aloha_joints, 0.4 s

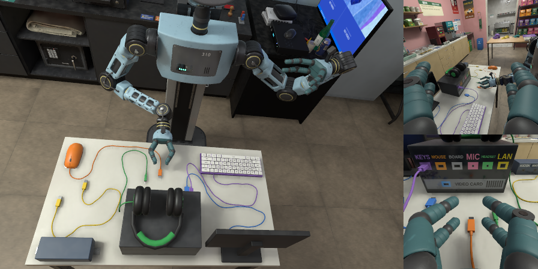R joints -7 32 -50 125 -54 -60 164, 442 -107 72, 96 1 -27, 1 -100 0, 33, tips 19 -25 131, 19 25 131, -19 25 131, -19 -25 131. L joints 5 51 62 115 -41 95 -121, 295 345 483, 40 -91 -7, -91 -39 -14, 112, tips 19 66 131, 19 -66 131, -19 -66 131, -19 66 131. Torso joints 685. Base. Camera 982 -114 1084, -56 15 -82, 2 99 17
[0.095, 0.898, 1.086, 2.006, -0.710, 1.657, -2.103, 1.00, 0.019, 0.066, 0.131, 0.019, -0.066, 0.131, -0.019, -0.066, 0.131, -0.019, 0.066, 0.131, -0.122, 0.559, -0.875, 2.189, -0.949, -1.048, 2.863, 0.30, 0.019, -0.025, 0.131, 0.019, 0.025, 0.131, -0.019, 0.025, 0.131, -0.019, -0.025, 0.131, 0.685, 0.000, 0.000, 0.000]

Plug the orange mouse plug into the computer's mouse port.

[0.096, 0.899, 1.086, 2.005, -0.709, 1.657, -2.103, 1.00, 0.019, 0.066, 0.131, 0.019, -0.066, 0.131, -0.019, -0.066, 0.131, -0.019, 0.066, 0.131, -0.126, 0.549, -0.862, 2.173, -0.939, -1.029, 2.860, 0.29, 0.019, -0.025, 0.131, 0.019, 0.025, 0.131, -0.019, 0.025, 0.131, -0.019, -0.026, 0.131, 0.685, 0.000, 0.000, 0.000]
